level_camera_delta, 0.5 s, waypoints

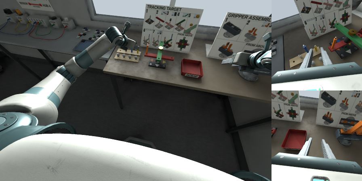R 537 411 450, 20 71 68, 96 0 -29, 44. L -4 463 679, 41 66 63, 84 0 -54, 34. Base. Camera 568, 0 84 54, 100 0 0

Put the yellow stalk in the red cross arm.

R500500500 L521547543500495499500 B500500500
